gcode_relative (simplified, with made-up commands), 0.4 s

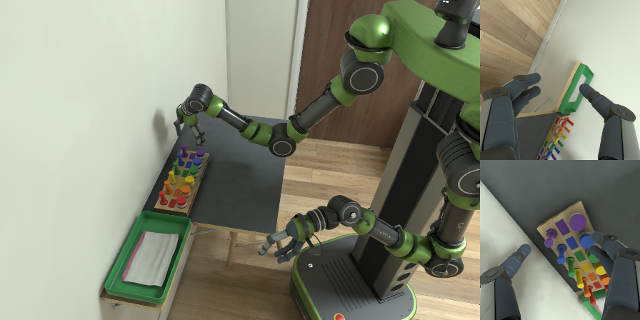R 600 -507 124, 3 -1 -100, -57 82 -3, 92, tips 0 -55 146, 12 54 147, -12 54 147. L 499 109 162, 71 0 -71, 71 0 71, 60, tips 0 39 145, 12 -38 146, -12 -38 147. Base. Camera 764 595 1045, -24 -68 -69, -95 33 0

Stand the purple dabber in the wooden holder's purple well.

T1 G91 G1 X-45.8 Y30.2 Z17.3 A-0.9 B-4.2 C-8.4 S94.8
T2 G91 G1 X-0.1 Y0.3 Z0.0 A0.0 B0.0 C0.0 S59.9
